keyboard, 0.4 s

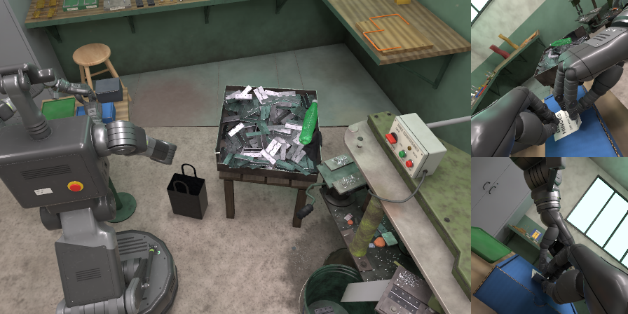R -702 1125 1304, -23 71 66, -23 -70 67, 0, tips 15 40 124, 23 51 125, 6 51 126, -10 43 56, -22 42 51. L -721 1120 1352, 16 99 6, -93 17 -34, 0, tips 15 -42 124, 23 -49 125, 6 -49 125, -10 -43 56, -22 -42 50. Base. Camera 2017, -2 74 67, 100 2 0

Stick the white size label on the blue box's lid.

L> d2 f11 thumb 0 4 1
